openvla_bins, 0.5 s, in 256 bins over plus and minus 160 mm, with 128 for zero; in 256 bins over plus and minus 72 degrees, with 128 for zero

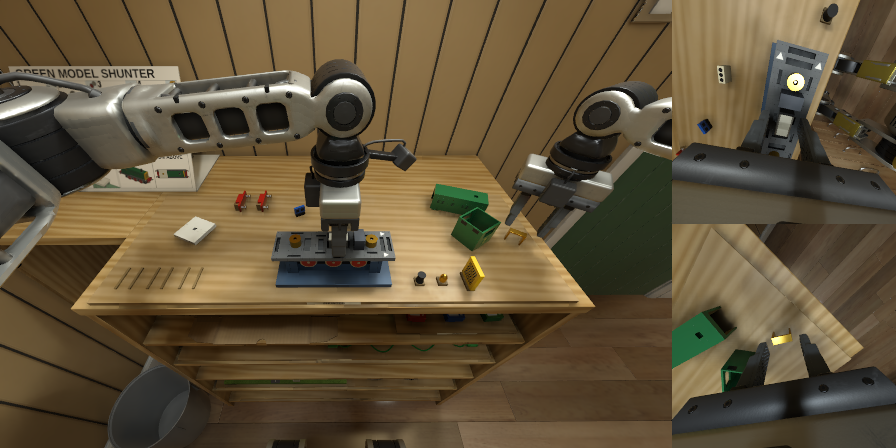R 361 0 471, 0 71 71, 82 40 -41, 43. L 4 21 400, 0 71 71, 1 71 -71, 40. Base. Head 0 45. Camera 393, 0 -71 -71

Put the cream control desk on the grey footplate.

128 128 128 128 128 128 100 128 118 120 128 130 130 93 128 128 128 128 128
